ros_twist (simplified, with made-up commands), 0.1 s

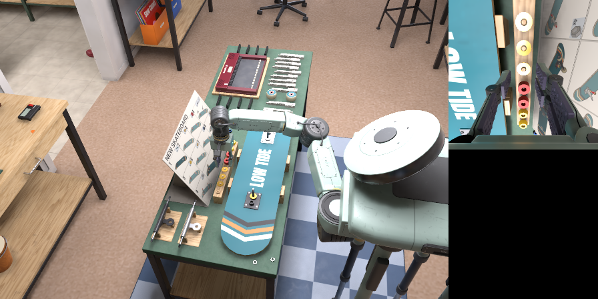R 683 -269 110, 0 0 -100, 100 0 0, 40. Base. Camera 336 786 1346, 21 -66 -72, -97 -24 -7

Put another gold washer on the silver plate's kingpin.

twist: {linear: {x: 0.000, y: -0.001, z: -0.081}, angular: {x: 0.00, y: 0.00, z: 0.00}}
gripper: {position: 0.040}
cmd_vel: {linear: {x: 0.000, y: 0.000}, angular: {z: 0.00}}
